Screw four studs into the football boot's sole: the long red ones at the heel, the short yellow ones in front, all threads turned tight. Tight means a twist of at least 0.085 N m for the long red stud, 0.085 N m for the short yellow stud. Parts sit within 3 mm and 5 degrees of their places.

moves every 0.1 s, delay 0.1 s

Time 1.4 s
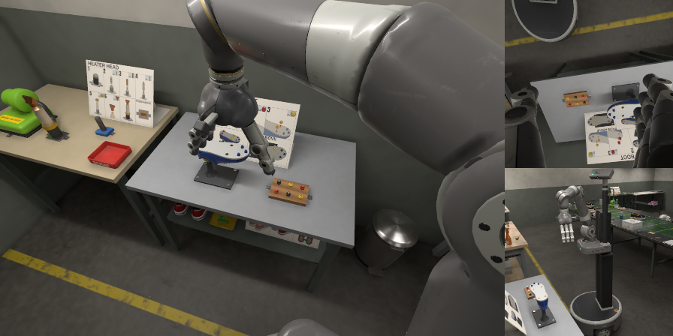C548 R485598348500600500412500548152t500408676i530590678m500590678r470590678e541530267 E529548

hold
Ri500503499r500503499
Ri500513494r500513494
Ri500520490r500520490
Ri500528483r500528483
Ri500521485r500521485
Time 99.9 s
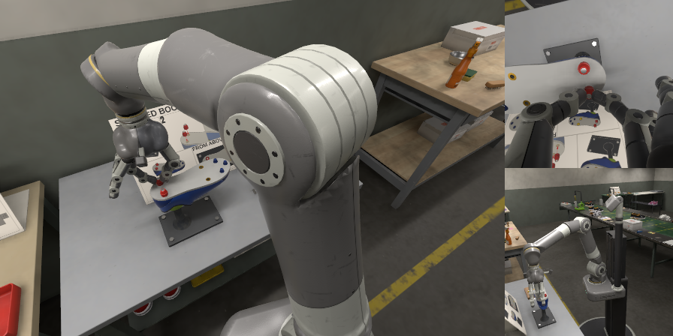C546 R433620355499600500400499491006t500485676i530603673m500514677r470603673e504531289 E486546

R500501500500549499500
R500502500500549500500
R500502500500549500500i500497501m500458475r500497501
R500501500500549499500e494500495
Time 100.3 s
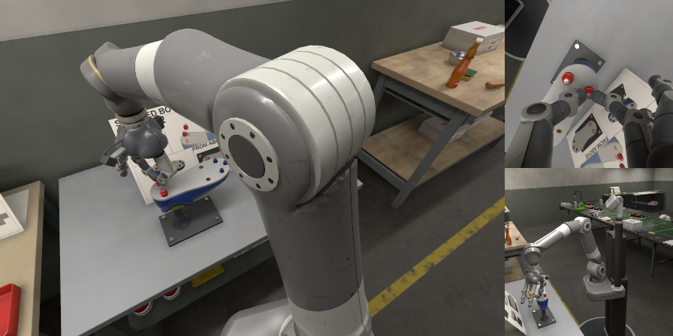C546 R433620355499600500422499563006t500485676i530597675m500514677r470596675e503531288 E486546

R500501500500549499500
R500502500500549500500
R500502500499549500500
R500502500499549500500
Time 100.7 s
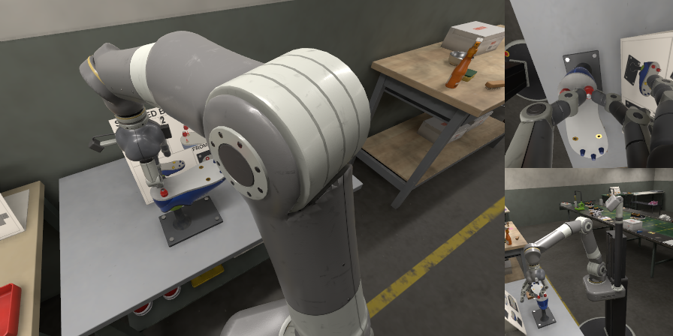C546 R433620355500600500487500599006t500484676i530595676m500513677r470595676e501531286 E486546

R500502500500548500500
R500502500500548500500
R500502500499549500500
R500502500499549500500
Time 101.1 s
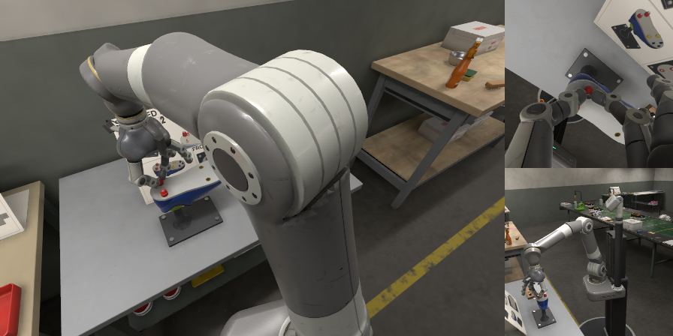C546 R433620355500600500559500581006t500484676i530595676m500513677r470595676e501531285 E486546

R500502500499549500500
R500502500500549500500
R500502501500549500500
R500502501500549500500t500529484m500459476
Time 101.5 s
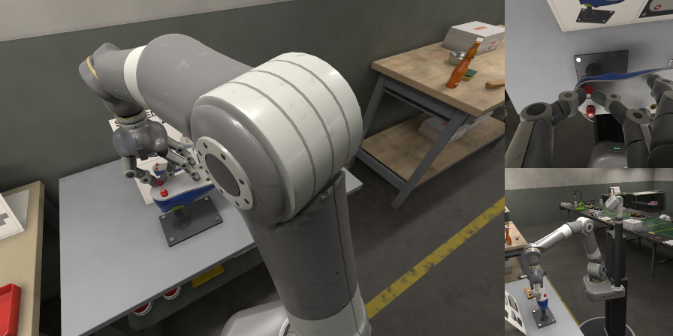C546 R433620355500600500598500518006t500484676i530595676m500513677r470595676e499531284 E486546

R500502501500549500500
R500502501500549501500
R500502501500549501500
R500502501500549500500
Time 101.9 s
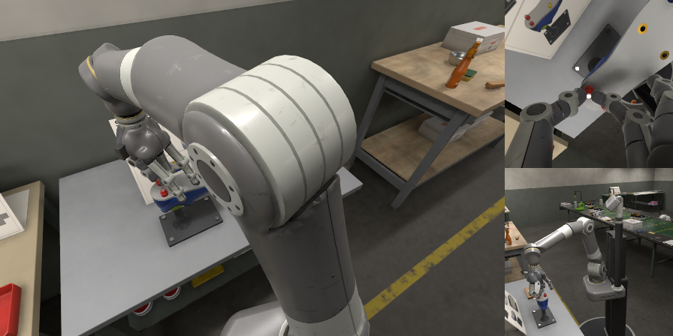C546 R433620355500600500583500445006t500484676i530595676m500513677r470595676e498531283 E486546

R500502501500547500500t500525487m500464481
R501500501500532501500t500511496m500484494
R501498501t500499500m500500501
Rt500498500m500501500
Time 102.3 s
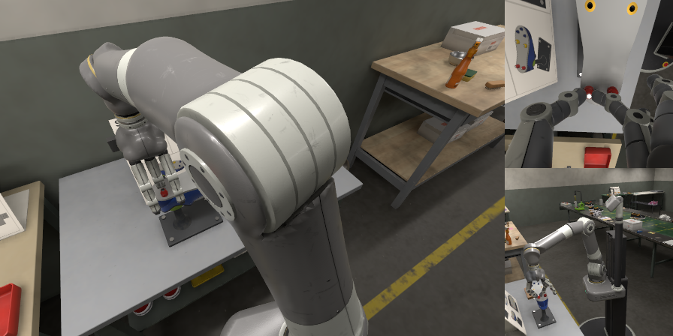C546 R433620354500600499549500413008t500483676i530595676m500515678r470595676e497531282 E486546

R501498500t500497499m500502499
R500499500500500500500t500497500m500502499
Rm500502499
R500500500500499500500t500498500i500507497m500502500r500507497
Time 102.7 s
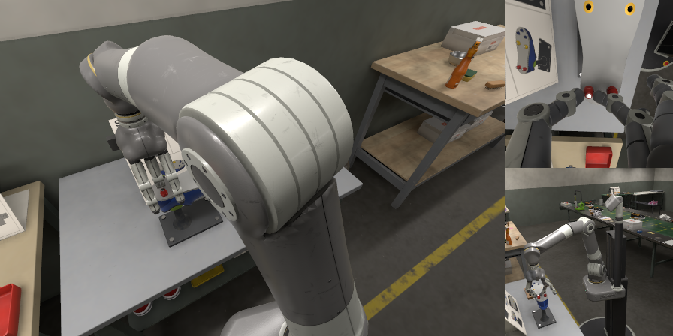C546 R433619355500600500549500413013t500480676i530595676m500517677r470595676e498531282 E486546

R500500500500483500500t500498500i500518490r500518490
R500500500500462500500i500520488m500502501r500520488
R500500501500452500500i500518488r500518488
R500499500500450500500i500513490r500513491e501500500
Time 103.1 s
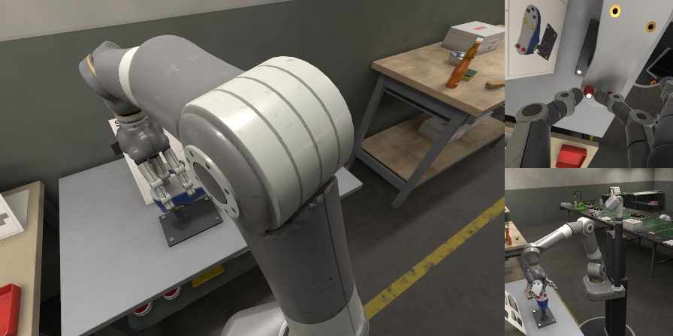C546 R433619355500600500584500445017t500479676i530615665m500519678r470615665e498531283 E486546

R500499500500450500500i500509493r500509493
R499500500500451500500
R500500500500452501500i500503498r500503498
R501500500500453501500
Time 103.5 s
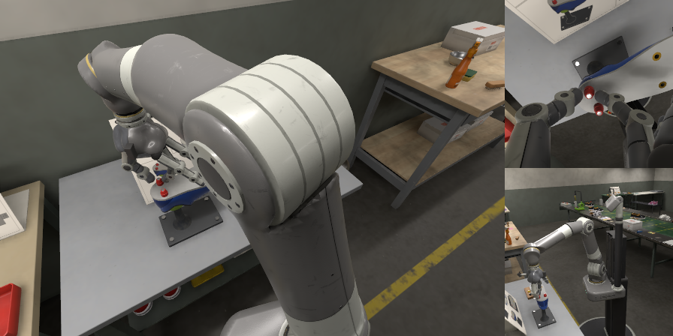C546 R433619355500600500598500519017t500478676i530625657m500519678r470624658e499531284 E486546

R501500500500453500500
R500500500500453500500
R500500500500453500500r500501499
R500500500500453500500i500502498
